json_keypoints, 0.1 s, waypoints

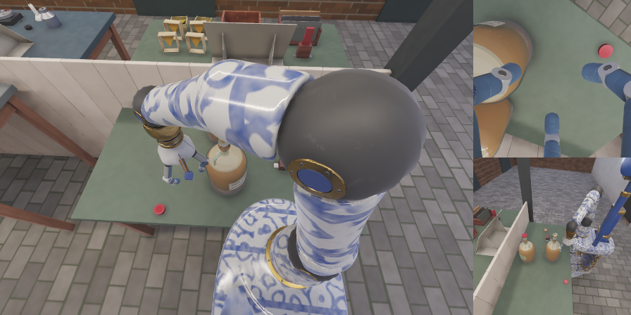R 250 335 999, -1 -1 -100, -9 100 -1, 70, tips 0 -43 147, 37 21 147, -37 21 147. Base. Camera 6 158 1519, 50 5 -87, 11 -99 0
{"arm": {"points": [251.2, 337.1, 1119.0, 253.8, 290.7, 999.6, 245.9, 380.3, 998.5], "thumb": [0.0, -43.3, 146.6], "index": [36.9, 21.2, 146.7], "middle": [-37.4, 21.4, 146.7]}, "base": [0.0, 0.0, 0.000]}

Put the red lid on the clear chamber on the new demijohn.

{"arm": {"points": [238.5, 374.8, 1059.0, 239.7, 329.3, 939.2, 231.5, 419.0, 938.9], "thumb": [0.0, -43.4, 146.6], "index": [37.1, 21.3, 146.7], "middle": [-37.3, 21.2, 146.6]}, "base": [0.4, -0.3, 0.001]}
